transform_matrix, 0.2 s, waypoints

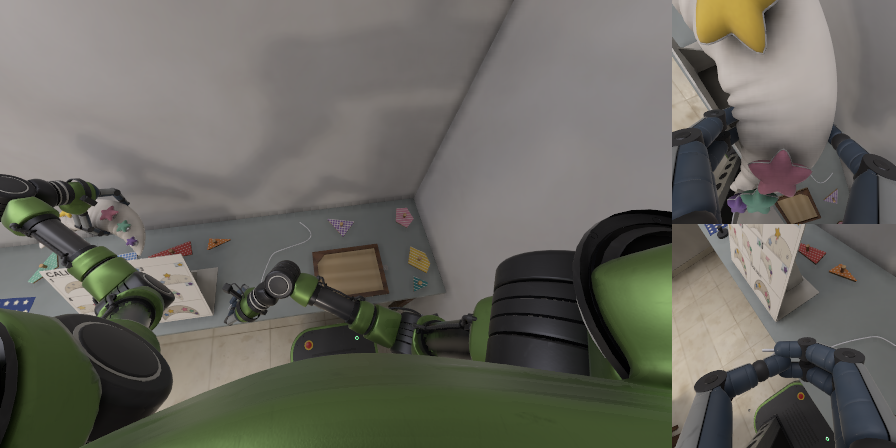R 265 271 245, 24 62 -74, 87 -48 -12, 0, tips 0 -2 127, 12 0 129, -12 0 129. L 550 611 349, 7 4 -100, 89 -45 4, 84, tips 0 51 145, 12 -52 146, -12 -50 147. Base. Head -8 62. Camera 97 -6 987, 46 -7 -88, -14 -99 0
right matrix: 0.435 0.867 0.243 0.265 0.616 -0.483 0.622 0.271 0.657 -0.121 -0.744 0.245; gripper: 0.000; thumb: 0.000 -0.002 0.127; index: 0.012 0.000 0.129; middle: -0.012 0.000 0.129
left matrix: 0.448 0.891 0.072 0.550 0.891 -0.451 0.044 0.611 0.072 0.044 -0.996 0.349; gripper: 0.084; thumb: 0.000 0.051 0.145; index: 0.012 -0.052 0.146; middle: -0.012 -0.050 0.147
base: 0.000 0.000 0.000
head: -0.139 1.082

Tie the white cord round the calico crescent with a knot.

right matrix: 0.459 0.857 0.233 0.265 0.617 -0.496 0.611 0.287 0.639 -0.137 -0.757 0.233; thumb: 0.000 0.012 0.115; index: 0.012 -0.012 0.121; middle: -0.012 -0.012 0.120
left matrix: 0.448 0.891 0.071 0.550 0.891 -0.451 0.046 0.611 0.073 0.043 -0.996 0.349; gripper: 0.070; thumb: 0.000 0.026 0.142; index: 0.012 -0.029 0.145; middle: -0.012 -0.027 0.145
